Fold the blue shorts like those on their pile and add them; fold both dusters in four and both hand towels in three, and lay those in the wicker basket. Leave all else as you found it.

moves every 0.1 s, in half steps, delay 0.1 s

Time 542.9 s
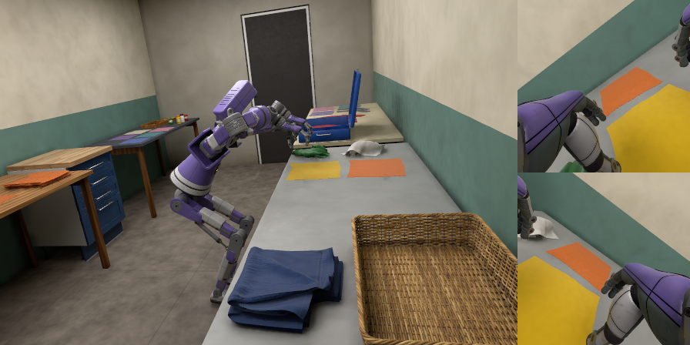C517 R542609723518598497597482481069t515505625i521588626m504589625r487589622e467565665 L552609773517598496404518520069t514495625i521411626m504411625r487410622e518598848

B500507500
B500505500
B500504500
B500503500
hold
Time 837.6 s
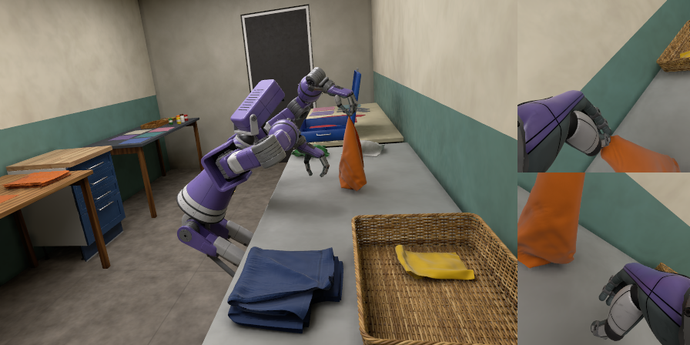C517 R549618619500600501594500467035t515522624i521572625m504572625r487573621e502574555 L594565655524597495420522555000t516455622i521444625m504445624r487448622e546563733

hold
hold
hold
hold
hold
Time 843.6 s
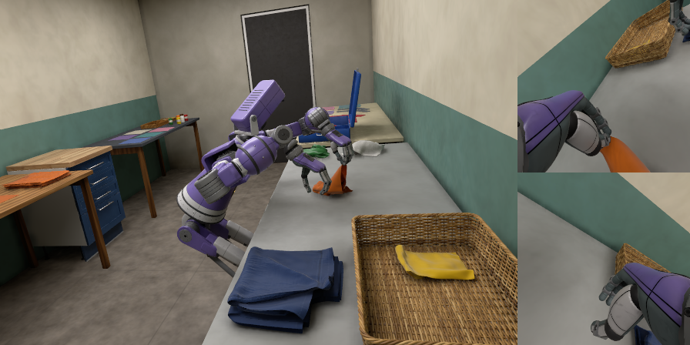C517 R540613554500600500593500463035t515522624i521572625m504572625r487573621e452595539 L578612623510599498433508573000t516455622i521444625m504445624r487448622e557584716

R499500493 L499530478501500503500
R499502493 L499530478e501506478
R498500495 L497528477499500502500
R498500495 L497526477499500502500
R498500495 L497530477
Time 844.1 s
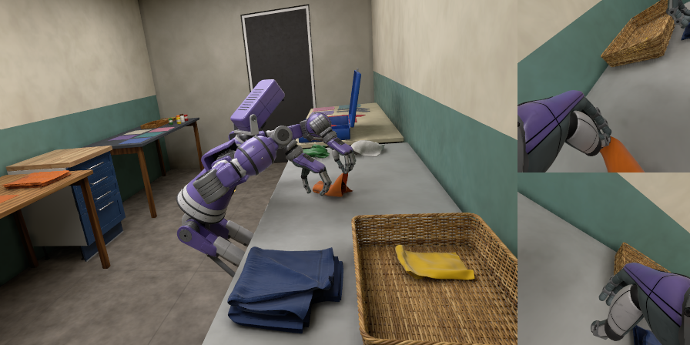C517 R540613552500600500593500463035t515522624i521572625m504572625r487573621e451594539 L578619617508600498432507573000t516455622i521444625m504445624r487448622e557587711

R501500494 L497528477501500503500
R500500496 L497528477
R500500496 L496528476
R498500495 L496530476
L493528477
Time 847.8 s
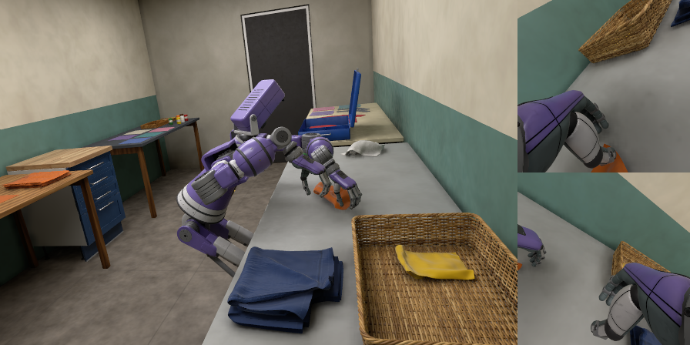C517 R539613549500600500593500463035t515522624i521572625m504572625r487573621e450595539 L574646593507600499432506573035t515478624i521428625m504428625r487427622e554601687

L517480482
R501500498500502500500 L521468488499496502500
R502500501500506500500 L520458500499492502500e498470495
R507502503500506500500 L521448516501490503500
R510504507500506500500 L521444527501488503500e504456515
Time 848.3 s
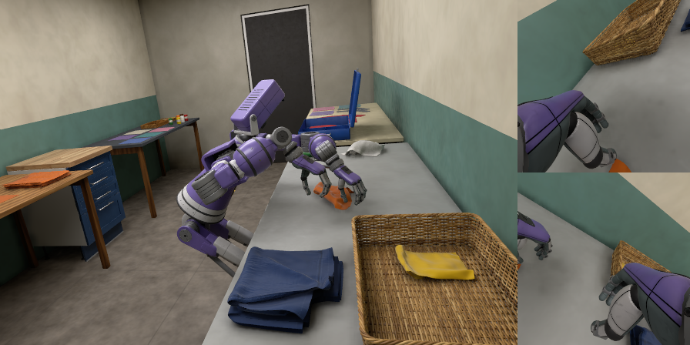C517 R539613549500600500592500462035t515522624i521572625m504572625r487573621e450595539 L578640590506600498430505572036t515478624i521428625m504428625r487427622e553598684

R512506508500506500500 L519448535501488503500e505460527
R512506508500506500500 L516456538501488503500
R514506508498508499500 L511468538499488502500
R513506510498510499500 L510482540499488502500
R514506513500510500500 L509486542499488502500
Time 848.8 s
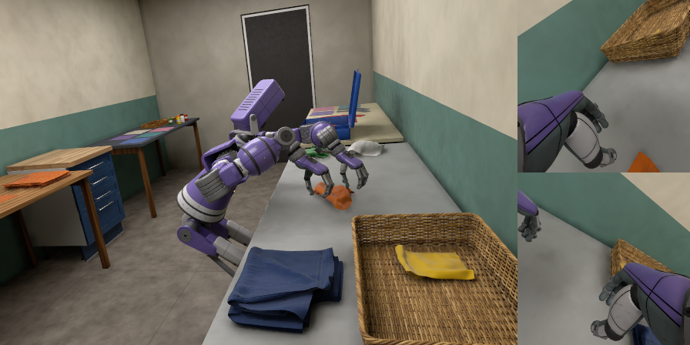C517 R542614551500600500590500456035t515522624i521572625m504572625r487573621e453594539 L582628599504600499423503563036t515478624i521428625m504428625r487427622e554589690

R515508516500510500500 L509486544501488503500
R516508518500510500500 L510488544502488501500
R519508522500510500500 L511488547502488501500
R520508524500510500500 L511490549501490503500e505488537
R521510525500510500500 L511492549499490502500
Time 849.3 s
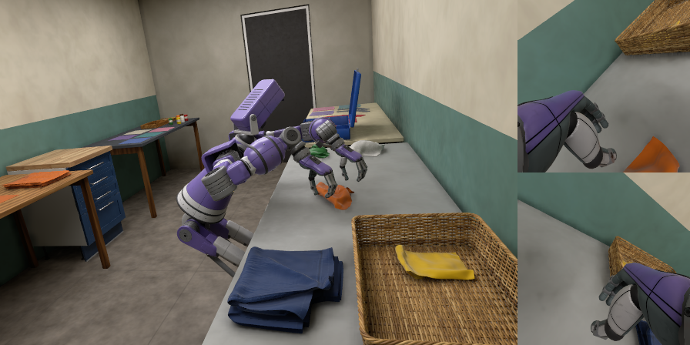C517 R546616555500600500585500448035t515522624i521572625m504572625r487573621e459592539 L585624611503600500416502555036t515478624i521428625m504428625r487427622e556588699

R521510527500510500500 L512492552500488500500
R522510530500510500500 L513492554502488501500
R524512535500512500500e541486506 L513492559501488503500
R525512536500510500500 L514494561499490502500
R526512538500510500500 L513494563500490500500
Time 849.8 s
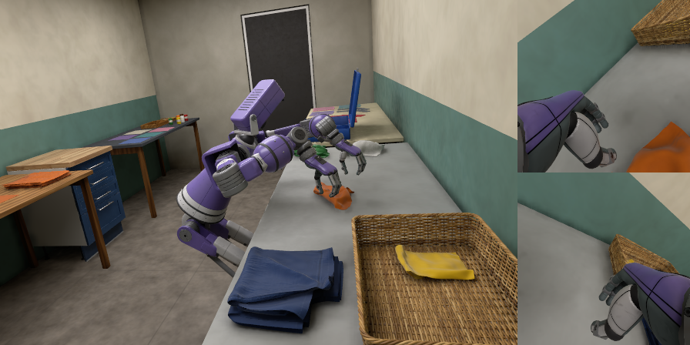C517 R552619563500600500580500440035t515522624i521572625m504572625r487573621e469590540 L588622625501600500411501546036t515478624i521428625m504428625r487427622e557586711

R526514540500510500500 L514494561502488501500e496494547
R527514541500510500500 L515494564501488503500e494494552
R528514544500510500500 L516496567499488502500e491496558
R529514546500510500500 L515498568499490502500
R528512544500510500500 L514498566502490501500
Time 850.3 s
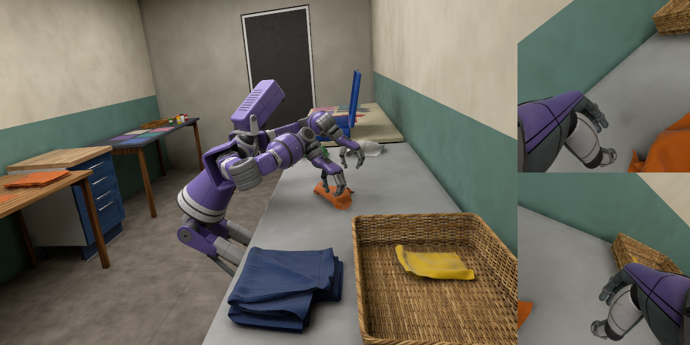C517 R560623575500600500573500432035t515522624i521572625m504572625r487573621e486587544 L592621644501600499406501535036t515478624i521428625m504428625r487427622e555586728

R526512538500508500500 L513500559502490501500
R521510532500508500500 L511500549502492501500
R514508522 L507500534
R509504513500502500500 L504500520500498500500
R504502506 L503500508
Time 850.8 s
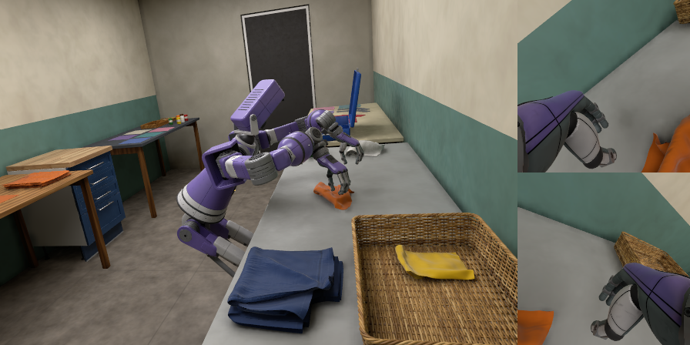C517 R565625583500600500569500428035t515522624i521572625m504572625r487573621e495587548 L594621656500600500404500529036t515478624i521428625m504428625r487427622e553587736

L501500503
hold
hold
R502500501 L499500497500502500500
L498500495500506500500
R505500504500498500500 L498500490500510500500
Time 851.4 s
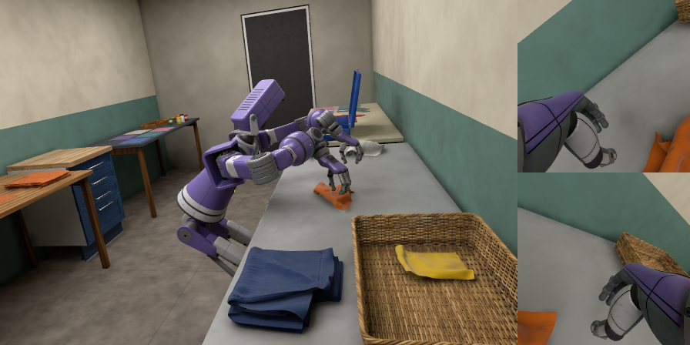C517 R566626584500600500569500427035t515522624i521572625m504572625r487573621e496587548 L594621657500600500405500531036t515478624i521428625m504428625r487427622e553587737

R506500507500494500500 L497500488500516500500
R508500510500492500500 L495502482500522500500
R508502510500492500500 L494504480500526500500
R510504511500492500500 L492504479500528500500
R510506511500492500500 L492506479500530500500e501502498
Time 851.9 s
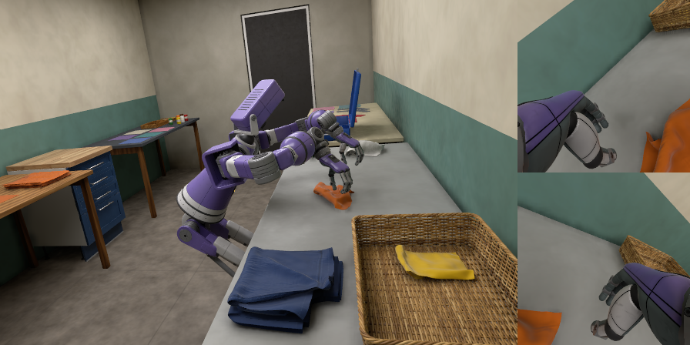C517 R567626586500600500573500431035t515522624i521572625m504572625r487573621e497587549 L593621653500600500412500547036t515478624i521428625m504428625r487427622e553589736

R510506511500492500500 L494508480500530500500
R510506511500492500500 L494508480500530500500
R510506511501492498500 L493510481500528500500
R510508511501492498500 L493510481500528500500t500499500m500501500r500501500
R510510511500490500500 L493512481499530502500i500501500
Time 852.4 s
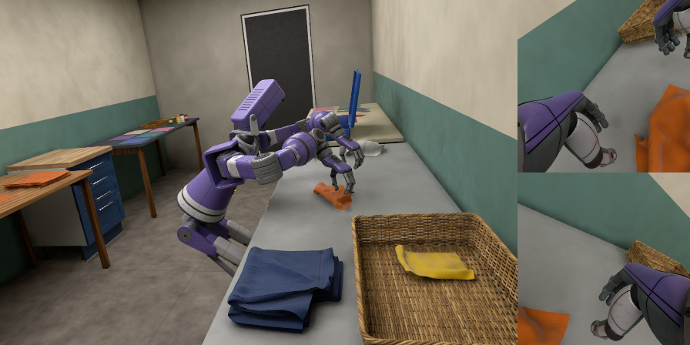C517 R570628590500600500578500437035t515522624i521572625m504572625r487573621e499587550 L591623647500600501429500570036t515478624i521428625m504428625r487427622e554591735

R510510511500490500500 L495512482497530501500
R510510511500492500500 L494514484498530499500
R508510510500492500500 L493514486500528500500
R508512510500492500500e504500502 L494516484500530500500t500501500
R510514511500492500500e504498502 L496516485500530500500t500500501
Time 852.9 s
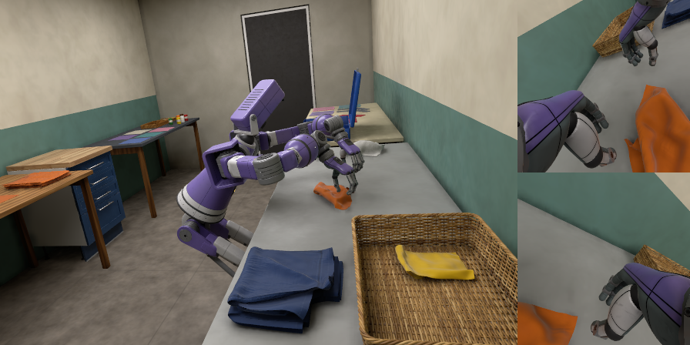C517 R573631592500600500583500444035t515522624i521572625m504572625r487573621e501588551 L589627643500600500451500587034t515478624i521429625m504428625r487428622e555595733

R510514511501490498500 L495518487500530500500
R510514511501492498500 L495518487500528500500
R508514510500492500500 L494520489500528500500
R509516513500494500500 L496520489500526500500t500500499
R509522513 L496528489500522500500e502512490
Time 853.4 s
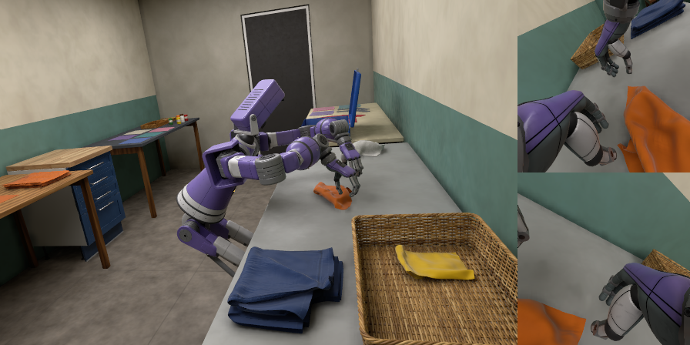C517 R575634595500600500587499450035t515522624i521572625m504572625r487573621e502589551 L588631640500600500473500596034t515478625i521429625m504428625r487428622e556599730

R510530511 L494534489500518500500
R508534510 L497538492500516500500
R507534510 L496540494500514500500
R505534504 L499540497500508500500
R502532501 L500536500
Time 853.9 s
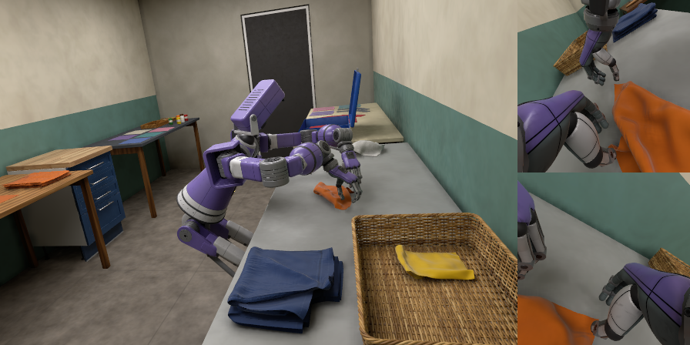C517 R577642598501600500587499450035t515522624i521572625m504572625r487573621e505592553 L587641637500600500488500599034t515478624i521429625m504428625r487428622e556603728

R500526500 L500530500
R499520502 L500526500
R500514500 L500518500
R500508500 L500510500
hold
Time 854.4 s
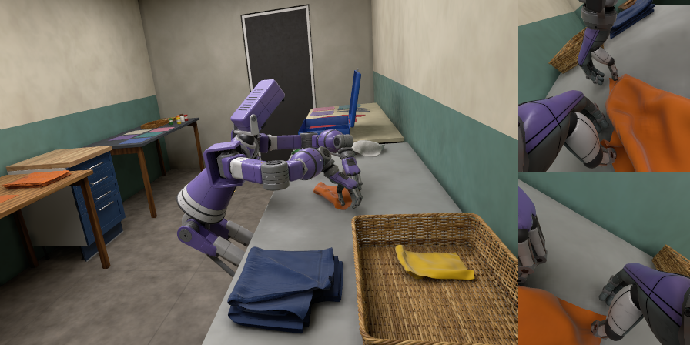C517 R578648598501600500587499450035t515522624i521572625m504572625r487573621e505595553 L587647637500600500488500599034t515478624i521429625m504428625r487428622e556608728

L500502500
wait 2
R500502500
R500504500 L500504500
R500506500 L500506500
R500506500 L500506500
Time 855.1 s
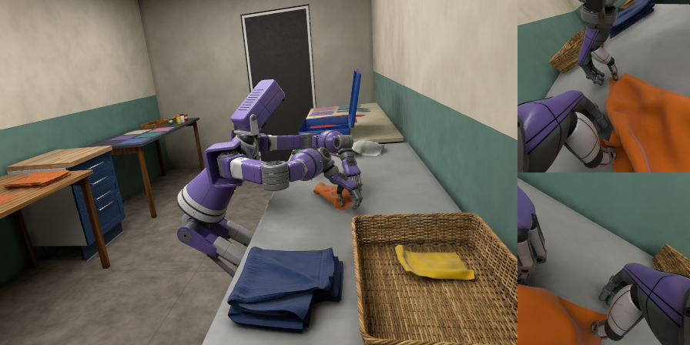C517 R577648598501600500587499450035t515522624i521572625m504572625r487573621e505596553 L587648637500600500488500599034t515478624i521429625m504428625r487428622e556608728

R500506500 L500506500
R500506500 L500508500
R500506500 L500508500
R500506500 L500506500
R500506500 L500506500
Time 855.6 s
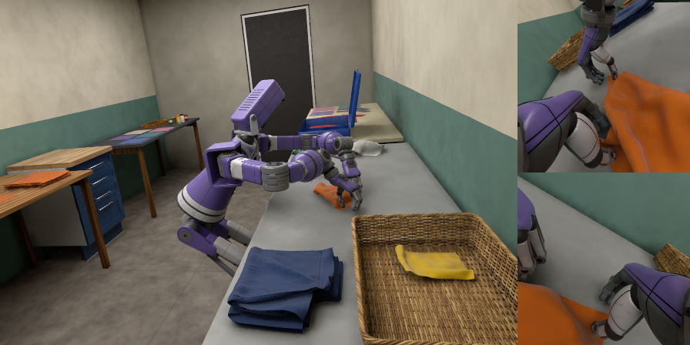C517 R577650598501600500587499450035t515522624i521572625m504572625r487573621e505597553 L587650637500600500488500599034t515478624i521429625m504428625r487428622e555609728

R500508500t500501500 L500506500
L500508500
Lt500500501
hold
R501506498
hold
L500508500
Lt501501500
hold
Rt501501501
L500506500
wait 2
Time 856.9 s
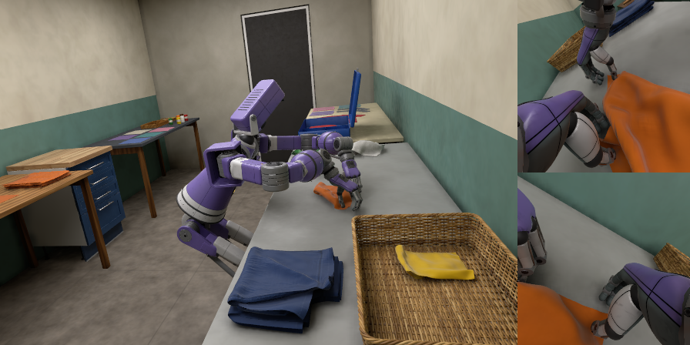C517 R577650598501600500587499450035t515522625i521572625m504572625r487573621e505597553 L587650637500600500488500599034t515478624i521429625m504429625r487428622e555609728

hold
R500508500499500502500 L502508501500502500500
R500508500501500503500
R501506498t500502500i500498500m500498500r500498500 L500508500502500501500t501499500i500502500m500502500r500502500
R498506499 L499508502t500496499r500506500
Rt500503499i500497500m500498500 L500508504t501491498i500505499m500503499
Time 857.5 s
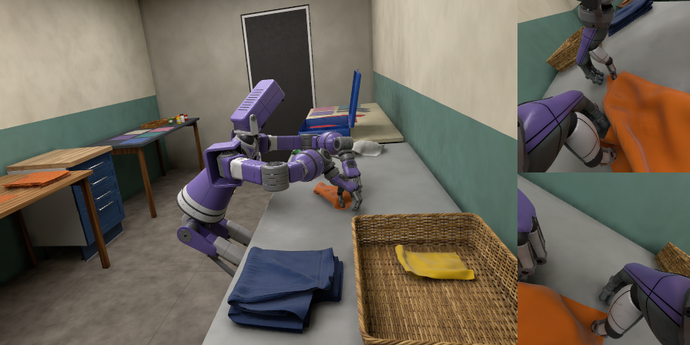C517 R577650598499600501587501451033t515523625i521571625m504571625r487572621e506597553 L587650637500600501489499599033t515477624i521429625m504429625r487429622e555609727

R497506501t500505499i500499500r500494500 L499508506t501485496i500509498m500504498r500504500
R497506501t500509498i500496499m500498499 L499506506t501487497m500504499r500502500
R495506502t501514497i500493498m500497499 L499506506t501488497i500508498m500504499r500502500
R495506502t501512497m500497499 L499504506t501491498i500506499m500504500r500502500
R495504502t501513496i500493498m500496499r500499500 L500504504t500493498i500505499m500504499r500503500
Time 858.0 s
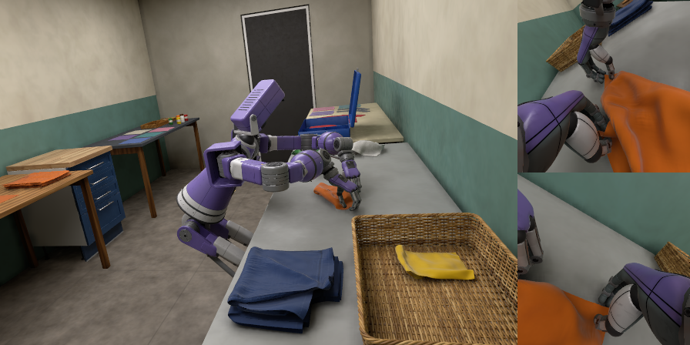C517 R576650599500600501587501450017t516534622i521565624m504568624r487565621e505597553 L587651638500600501489499599008t517460620i521439623m504435624r487435622e555609728

Rt501511497i500494499m500496500r500498500 L500504504t500495499i500504500m500503500r500503500
R497504503i500495499m500496499 L499506506t500496499i500504499m500503500r500504500
R497504503i500496500m500497500r500497500 L499506506m500503500
R497504503t500504499i499495500m500496500r500497500 L501506507t500495499i499505499m500503500r500503500
R495506502t500505498i499495499r500497500 L501508507m500503500
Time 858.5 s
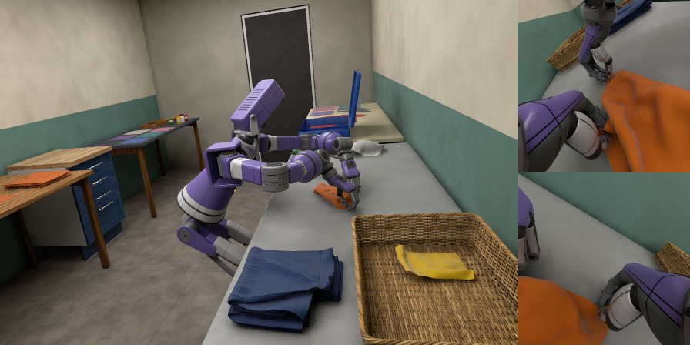C517 R576650599500600500587500450001t516545620i521559623m504562623r487563621e505597553 L587651639500600501489499599000t517456620i521442623m504440623r487440622e555609729

Rt500506498i500494499m500497500r500497500 L501508507i499506499r500502500
R495508502t501507498i500493498m500497500r500497500 L499508506t500494498i500507499m500503500r500502500
Li500508498r500502500
Rt501507498i499492498r500498500 Lt501493498i500508498r500502500
Rt501508497m500498499r500498500 Lt501492497i500509497m500502499r500502500
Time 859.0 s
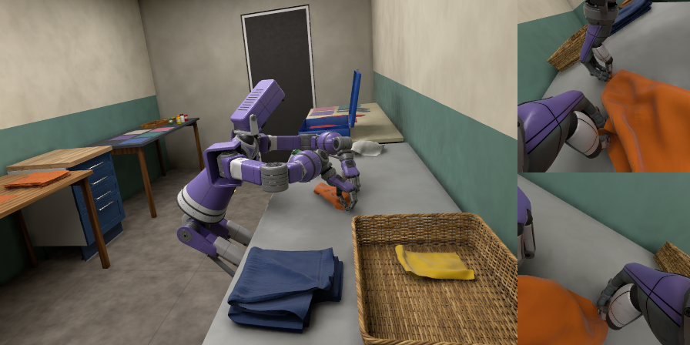C517 R575650600500600501587500450000t516546621i521559624m504558624r487558621e505597553 L587650640500600500488500599000t516455620i521442624m504444623r487443622e555610730

R499506502i500491497r500498500 L501508503r500502500
Rm500497499 Lr500502500
Rr500499500 Lm500502500
Lt500492497
Rt501509497
R499508502 Li499510497
Ri499491498r500499500
Rt502509496 Lt500491496m500502499
Rm500498500 Lr500501500
Rt502510496i499490497m500497500r500499500
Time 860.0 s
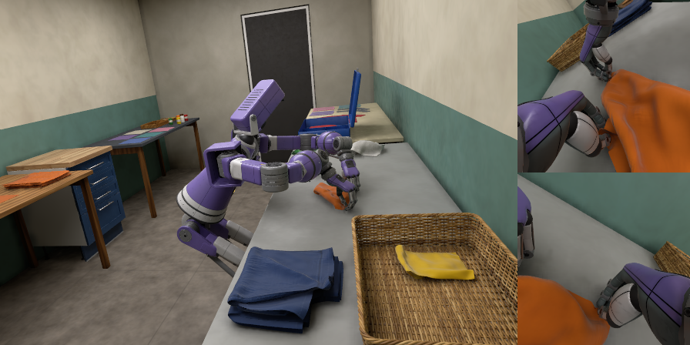C517 R575650600500600500587500450000t515547621i521557625m504557623r487555621e505597553 L587650640500600500488500599000t517455621i521442625m504445623r487446622e555609730

hold
Rr500498500
Rm500496498
Rt502509496i499492497
L501508503
R498504499 L501504503502498501500
R498498499499498502500 L500498504500496500500
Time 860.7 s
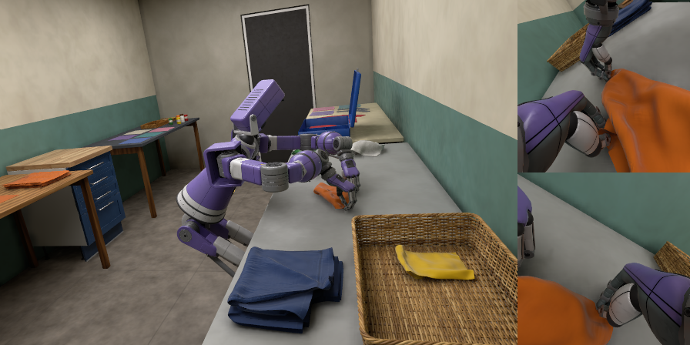C517 R575650600500600501587500450000t515548621i521555624m503556624r487553621e505597553 L587650640500600500488500599000t517455621i521442625m504445623r487447622e555610730

R498488499500496500500i500491497 L502488505501492498500
R501476498499494497500 L503476503499490497500
R501466498499494497500 L503466503499488497500
R501466498498494499500r500499500 L502464505499486497500
R500468500498494499500 L502466505499486497500
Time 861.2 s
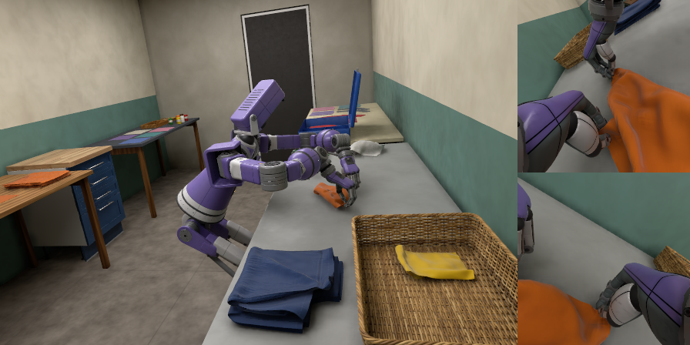C517 R575646599501600500589499454000t515548621i521555625m503556624r487553621e504595552 L587646641501600500481500598000t516455621i521442625m504445623r487447622e555607732

R500470500499494497500 L502470505499488497500
R498478499m501496499 L501478503499492497500
R500486500 L501486503501494498500
L502494501
L500498500
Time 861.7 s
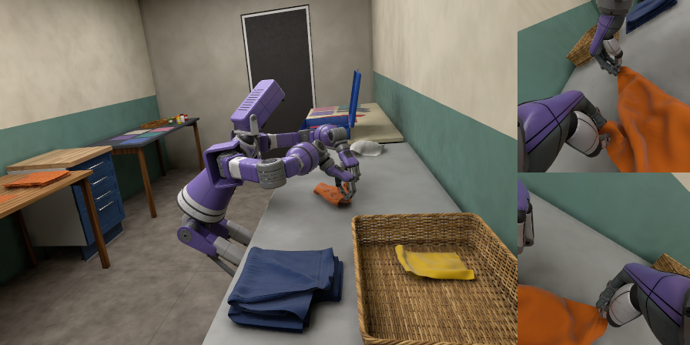C517 R575639599502600499590498457000t515548621i521555625m504555624r487552621e503593551 L588639642504600500472501596000t516455621i521442625m504445623r487447622e554604734

Rt502510496
hold
Ri499491496
Rm500496498
R500500500500498500500
R501496498 L501498503498498499500
R501492498 L501492503498494499500
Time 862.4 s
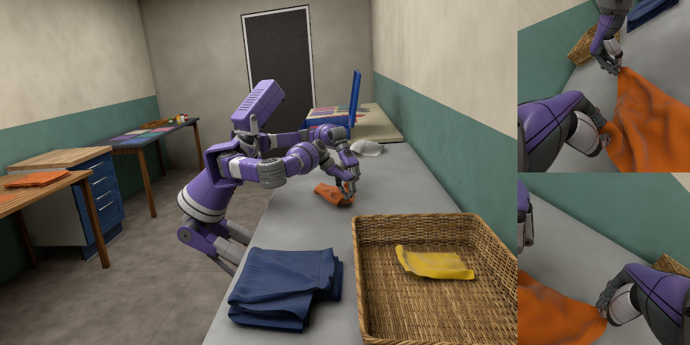C517 R575639599502600499590498457000t515549621i521555625m504555625r487552621e503593551 L588639642504600500472501596000t516455621i521442625m504445623r487447622e554604734

R501484498499498497500 L502484505498490499500
R501478498500496496500 L503478508498486499500
R503470497500496496500 L504472511497480497500
R505466498500494496500 L506466511497476497500e496476514
R506462496498494495500 L507462514495474496500e495472515
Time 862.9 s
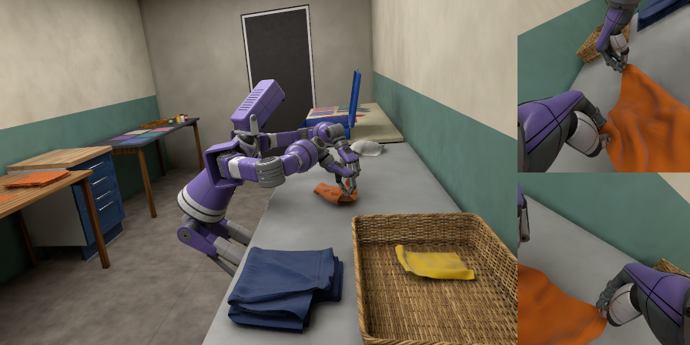C517 R575634599505600499591495460000t515549621i521555625m504555625r487552621e501591551 L589634644505600499461503592000t516455621i521442625m504445623r487447622e554602736

R506460496498492495500 L507460514495474496500
R506460496498492495500 L506460511497474497500
R508462497498494495500 L508460510497474497500
R509462495498494495500 L508462510496472494500
R509460495498494495500 L508460510496472494500
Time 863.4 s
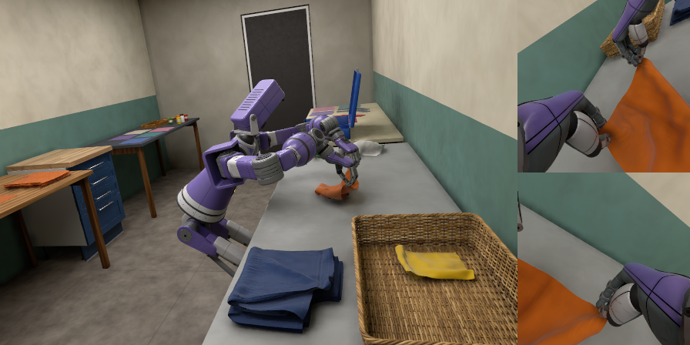C517 R577624598509600498593490466000t515549621i521555625m504555625r487552621e500588550 L591624647509600497441508580000t516455621i521442625m504445623r487447622e553595739

R509460495498494495500 L507460508497474497500
R508462497498494495500 L506460505497476497500
R511462496499494493500e497482503 L509462504496480494500
R512460497499496493500 L509462504496486494500
R512462497499496493500 L511462505496488494500
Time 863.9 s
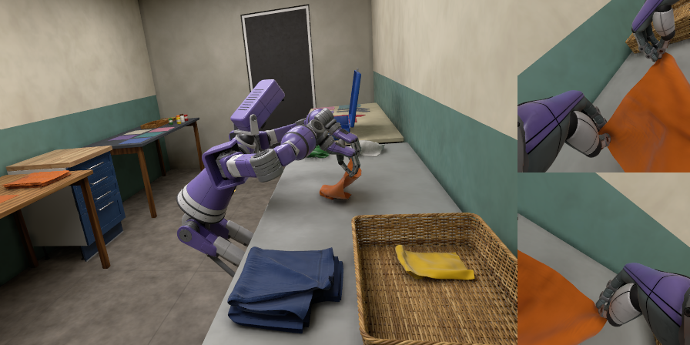C517 R580614597515599497595485471000t515549621i521555625m504555625r487552621e499584550 L593614649515599496425513565000t516455621i521442625m504445623r487447622e553590738

R512462497497496492500 L512462503496488494500e497474497
R515462496497496492500 L512462503494486493500
R515460496497496492500 L514462504494486493500
R515466496498498495500 L514464504496488494500
R517464497498498495500 L514462502496488494500
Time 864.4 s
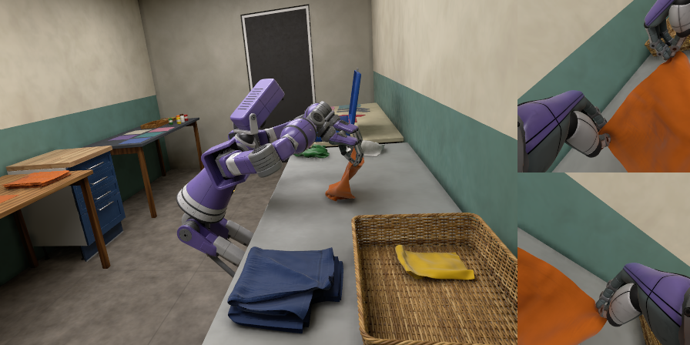C517 R584603596521598496594478475000t515549621i521555625m504555625r487552621e499580551 L596604650521598494419521554000t516455621i521442625m504445623r487447622e552585737

R518462495499496493500 L515462500496488494500
R518460495497496492500 L517462501496488494500
R518462495497496492500 L515464500496488494500
R517464497497496492500 L517462501494486493500
R518464495499496493500 L515462500494488493500
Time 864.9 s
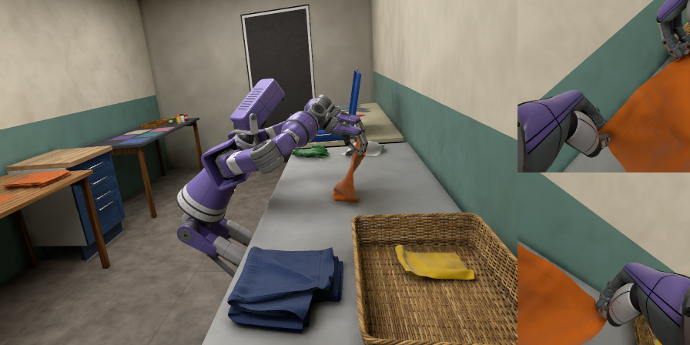C517 R589593595527596494593472478000t515549621i521555625m504555625r487552621e500578553 L601594651527596494414527544000t516455621i521442625m504445623r487447622e553581734

R518464495499498493500 L516464499496488494500
R518462495497498492500 L516464499496488494500
R518464495497498492500 L518464499494488493500e498480486
R517464497499498493500 L516464499494490493500e496480489
R518464495499498493500 L516462499495492491500e496480489
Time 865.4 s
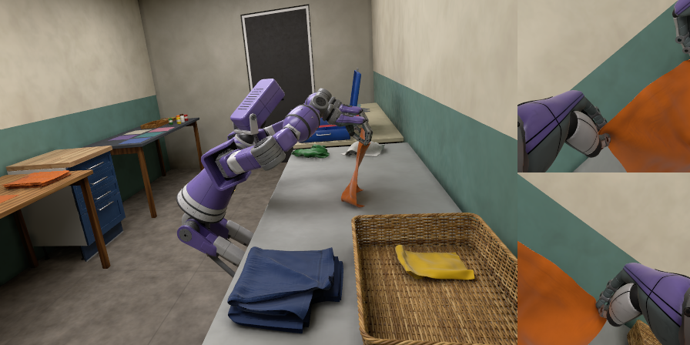C517 R594583593534594493592465481000t514549621i521555625m504555625r487552621e502575555 L606583651534594492412534532000t516455621i521442625m504445623r487447622e552575730

R518462495497500492500 L516462499497494492500
R518464495497500492500 L518466499496494494500
R518464495498500490500 L519464498494494493500
R518466495500500491500 L519464498495494491500
R518464495499500493500 L519464498495494491500
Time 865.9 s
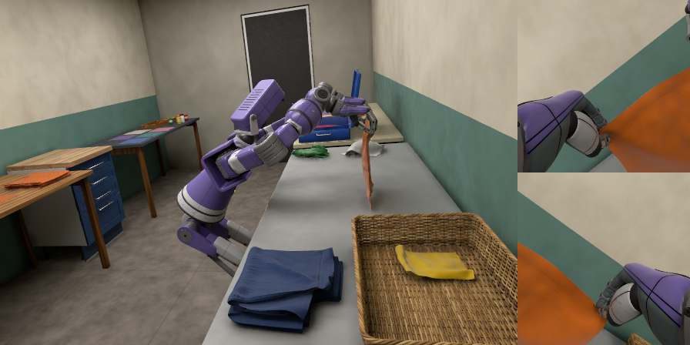C517 R598574592540591492590459482000t515549621i521555625m504555625r487552621e504573557 L610574650539592491412540526000t516455621i521442625m504445623r487447622e552572727

R520464496497500492500 L519464498495494491500
R520464496498500490500 L520464496495494491500
R518466495500500491500 L520464496497494492500
R514472493499500493500 L517472497496496494500
R513478495498500495500 L514478498495496496500
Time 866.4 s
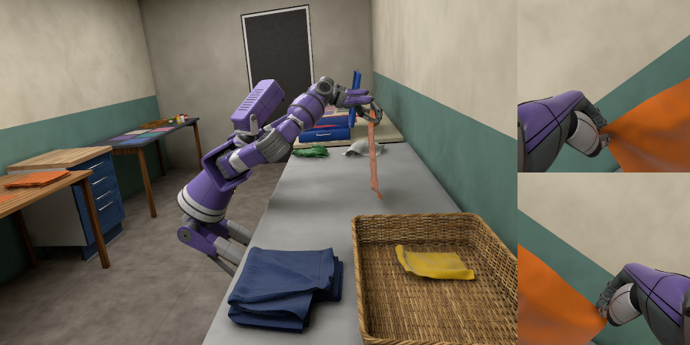C517 R604564591547588491586453483000t515549621i521555625m504555625r487552621e506570560 L615564649546588490414547520000t516455621i521442625m504445623r487447622e551569723

R509484500 L509484500497498497500
R504490500499500497500 L505490498
R503496499
hold
hold
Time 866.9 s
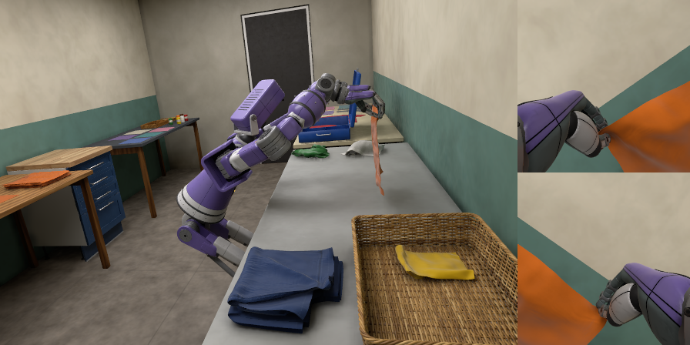C517 R606560590549586490585450483000t515549621i521555625m504555625r487552621e507569561 L618561649549587489415550518000t516455621i521442625m504445623r487447622e551568721

hold
hold
hold
hold
hold
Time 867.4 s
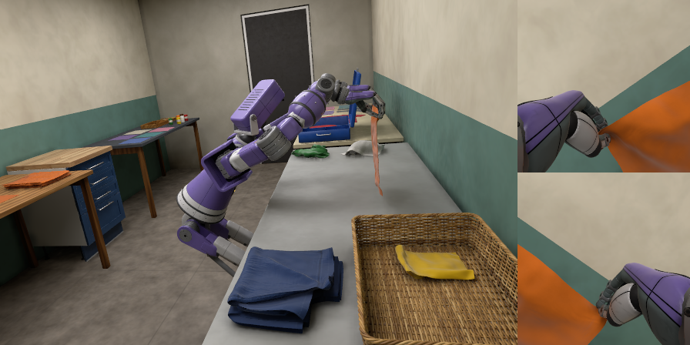C517 R606561590549586490585450483000t515549621i521555625m504555625r487552621e507569561 L618561649549587489415550517000t516455621i521442625m504445623r487447622e551568721

B496500500
B484500500
B468500500
B454500500
B445501501
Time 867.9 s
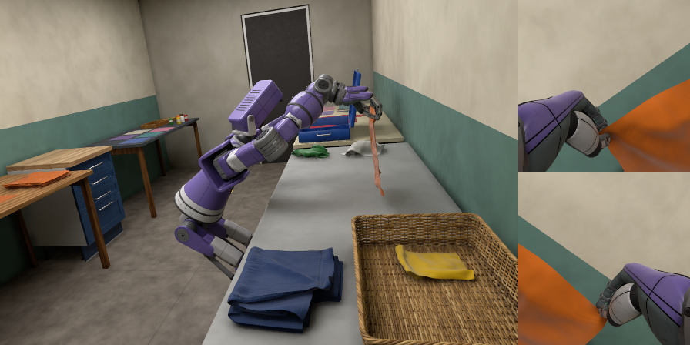C517 R601561591549587490585450483000t514549621i521555625m504555625r487552621e501569563 L613562650548587489415549518000t516455621i521442625m504445623r487447622e545568722

B445501501
B452500500
L504502500 B463500500
B479500500
hold
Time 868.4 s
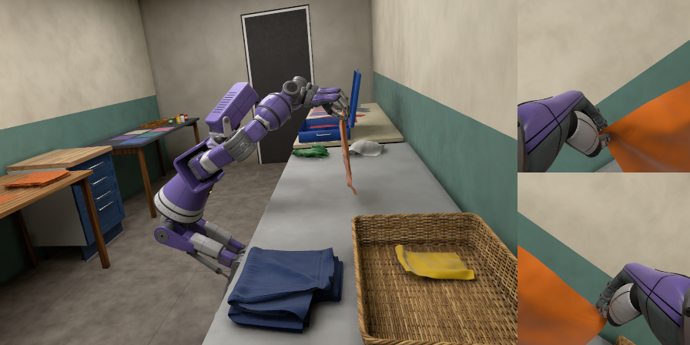C517 R574560597550586490585449484000t514549621i521555625m504555625r487552621e476569568 L586560656549587489415550517000t516455621i521442625m504445623r487447622e520568728

hold
hold
hold
hold
hold
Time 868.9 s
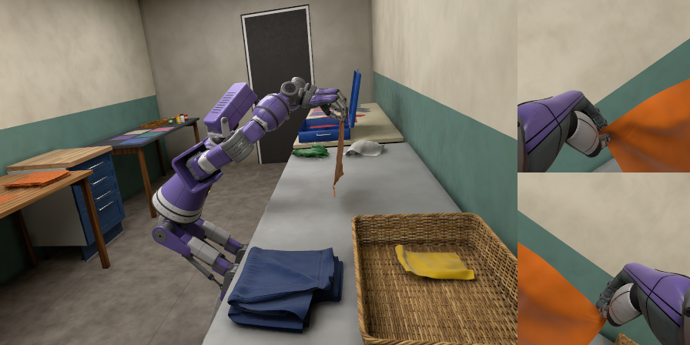C517 R573561597549586490585450484000t514549621i521555625m504555625r487552621e475569568 L585561656549587489415550517000t516455621i521442625m504445623r487447622e518568728

hold
hold
hold
hold
hold
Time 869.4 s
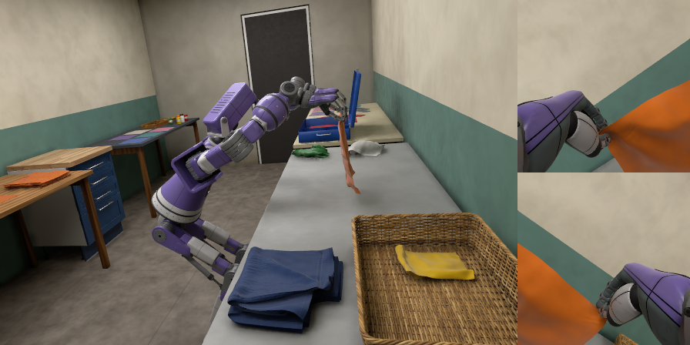C517 R573561597549586490585450484000t514549621i521555625m504555625r487552621e474569568 L585561656549587489415550517000t516455621i521442625m504445623r487447622e518568728

hold
hold
hold
hold
hold
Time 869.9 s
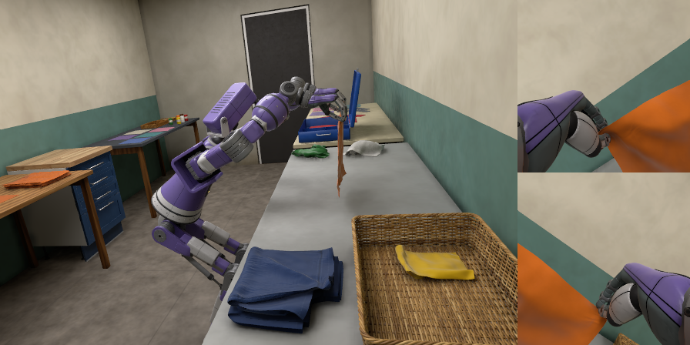C517 R573561597549586490585450484000t514549621i521555625m504555625r487552621e474569568 L585561656549587489415550517000t516455621i521442625m504445623r487447622e518568728

hold
hold
hold
hold
hold
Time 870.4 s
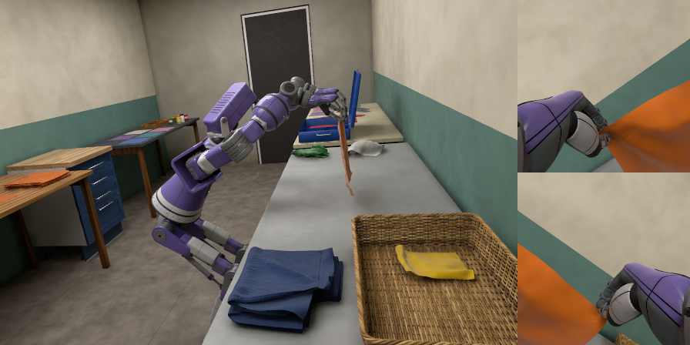C517 R573561597549586490585450484000t514549621i521555625m504555625r487552621e474569568 L585561656549587489415550517000t516455621i521442625m504445623r487447622e518568728

hold
hold
hold
hold
hold
